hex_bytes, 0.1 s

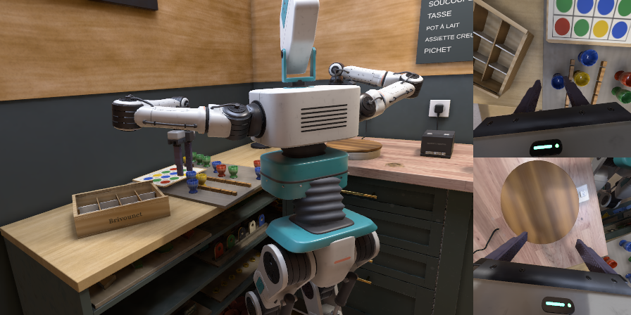R 449 245 1442, 0 100 0, -92 0 -39, 128. L -223 347 1188, -1 100 0, 38 0 93, 59. Base. Camera 457, -1 25 97, 100 5 0

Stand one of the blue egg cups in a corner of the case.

8008008008008008000007D183C8488007FF7F7899800800800
